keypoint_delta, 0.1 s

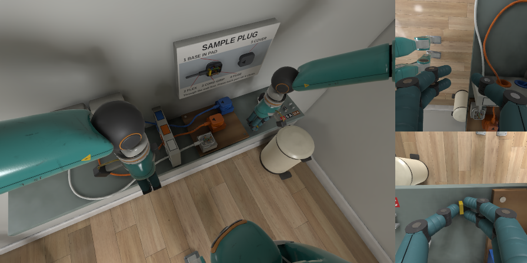R 258 613 372, 0 100 0, -90 0 -44, 6, tips 0 -12 145, 12 12 146, -12 11 147. L -99 480 139, 1 100 -1, -40 1 92, 30, tips 0 24 146, 12 -23 146, -12 -23 146. Base. Camera 633, 4 88 48, 100 -5 0

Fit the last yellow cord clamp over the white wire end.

R500500500496500498504500502t500503499i500498500m500498499 L500500500498500504502500496t500500500i500500500m500500500 B500500500
